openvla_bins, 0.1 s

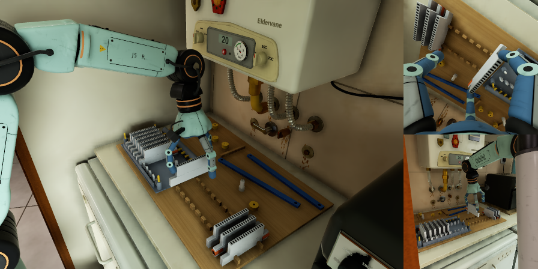R -9 78 709, 13 93 34, -54 -22 81, 111, tips 0 -63 147, 56 31 147, -56 31 147. Base. Camera 580, 1 -85 -53

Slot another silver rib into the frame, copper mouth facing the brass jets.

117 119 141 128 128 128 174 128 128 128 128 128 128 128 128 128 128 128 128
